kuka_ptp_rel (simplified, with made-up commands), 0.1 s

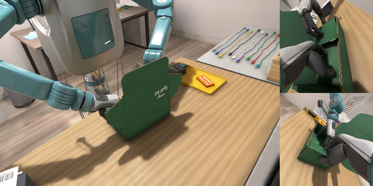R joints 84 56 -112 94 -41 22 106, 474 -195 68, 9 21 -97, 38 90 23, 35, tips 15 23 124, 21 71 125, 4 76 126. L joints 81 5 -114 69 85 -24 0, 492 -73 17, 1 0 -100, -38 92 0, 63, tips 15 -8 124, 21 -87 125, 4 -85 125. Torso joints 350. Base. Camera 901 -465 537, -59 54 -60, 72 69 -8

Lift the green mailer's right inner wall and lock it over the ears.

R: PTP_REL {A1 0.13, A2 -0.03, A3 -0.18, A4 0.15, A5 -0.26, A6 -0.12, A7 -0.04}
R: GRIP(32.0)
R: SET_thumb({thumb_x -0.2, thumb_y -1.6, thumb_z 0.9})
R: SET_index({index_x 0.1, index_y 0.9, index_z 0.2})
L: GRIP(65.3)
